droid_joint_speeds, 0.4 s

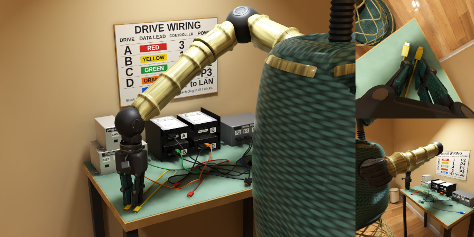R joints 108 1 62 105 -76 -56 -29, 550 232 19, -3 4 -100, 82 57 0, 14. Torso joints 596. Base. Camera -493 692 619, 82 -49 -30, -52 -85 -3

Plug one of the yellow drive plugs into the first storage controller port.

[0.00, 0.00, 0.00, 0.00, 0.00, 0.00, 0.00, 0.94, 0.000, 0.000, 0.000, 0.000]
